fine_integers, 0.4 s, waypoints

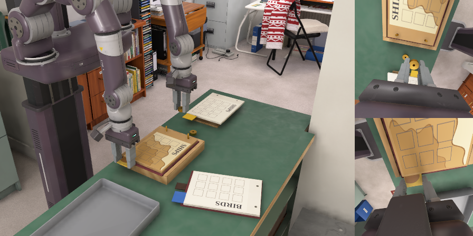R 388 -188 48, 1 0 -100, 100 0 1, 43. L 421 87 121, 1 0 -100, -100 0 -1, 24. Base. Camera 1049 -892 747, -48 72 -50, 84 55 -1
38780,-18805,4838,22207,22145,36,4333,42067,8689,12127,-22254,22166,-105,2412,0,0,0

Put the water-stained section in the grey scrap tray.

38773,-18773,7469,22214,22154,25,3323,42084,8699,12131,-22254,22166,-106,15,7,-8,0
